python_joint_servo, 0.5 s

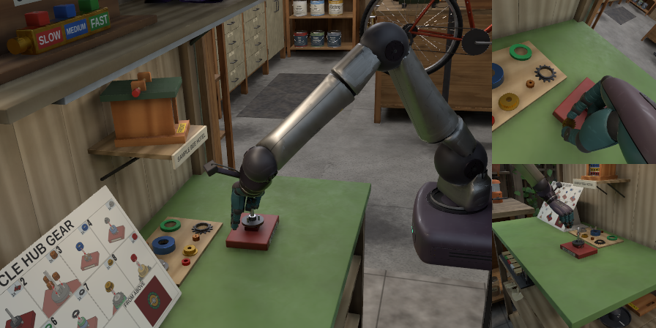R joints -30 35 2 93 131 -58 -45, 572 161 101, 23 8 -97, 34 -94 0, 4, tips 15 32 125, 16 58 126, 6 44 66, -10 42 59, -22 41 53. Torso joints 672. Base. Camera 157 1264 770, 30 -87 -40, -95 -29 -7
arm.servo_j([-0.518, 0.613, 0.027, 1.621, 2.281, -1.010, -0.783])
arm.gripper.move(0.004)
arm.move_thumb(0.015, 0.032, 0.125)
arm.move_index(0.016, 0.058, 0.126)
arm.move_middle(0.006, 0.044, 0.066)
arm.move_ring(-0.010, 0.042, 0.059)
arm.move_little(-0.022, 0.041, 0.053)
torso.move(0.672)
base.move(0.000, 0.000, 0.000)

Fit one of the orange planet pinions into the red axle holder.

arm.servo_j([-0.434, 0.435, -0.026, 1.883, 2.290, -0.970, -0.705])
arm.gripper.move(0.000)
arm.move_thumb(0.016, 0.043, 0.122)
arm.move_index(0.017, 0.047, 0.122)
arm.move_middle(0.006, 0.045, 0.063)
arm.move_ring(-0.010, 0.043, 0.057)
arm.move_little(-0.021, 0.041, 0.052)
